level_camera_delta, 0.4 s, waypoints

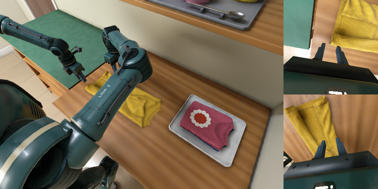R -136 571 592, 0 100 -2, 62 1 79, 33. L -342 607 558, 12 99 3, 82 -9 -57, 36. Base. Camera 1492, -1 81 59, 100 1 0

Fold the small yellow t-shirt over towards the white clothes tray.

R472501522503552500500 L506495497501501504500 B500500500
